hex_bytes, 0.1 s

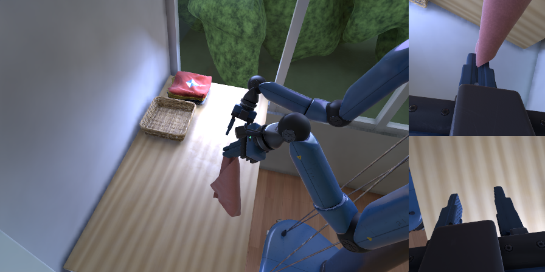R 150 854 762, -36 78 -51, -92 -21 33, 47. L 91 639 500, -61 75 25, -11 23 -97, 5. Base. Camera 1036, 2 75 66, 100 -3 0

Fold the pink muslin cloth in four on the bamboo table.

81081B8387EE83B8138087F27C780E7FA7FF88BFEB800800800
